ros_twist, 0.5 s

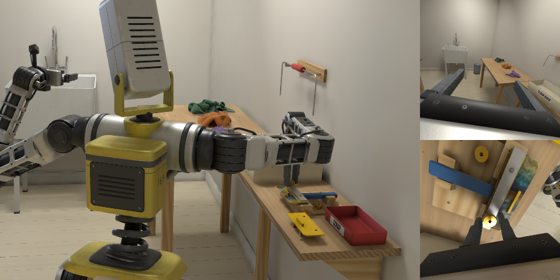R 547 -324 886, 0 0 -100, -88 47 0, 35. L 372 442 1212, 99 10 -7, 10 -99 -6, 110. Base. Camera -1228 -519 1495, 93 25 -26, 27 -96 4

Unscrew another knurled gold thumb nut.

right_twist: {linear: {x: 0.000, y: 0.000, z: 0.001}, angular: {x: 0.00, y: 0.00, z: -0.66}}
right_gripper: {position: 0.000}
left_twist: {linear: {x: 0.000, y: 0.000, z: 0.000}, angular: {x: 0.00, y: 0.00, z: 0.00}}
left_gripper: {position: 0.110}
cmd_vel: {linear: {x: 0.000, y: 0.000}, angular: {z: 0.000}}
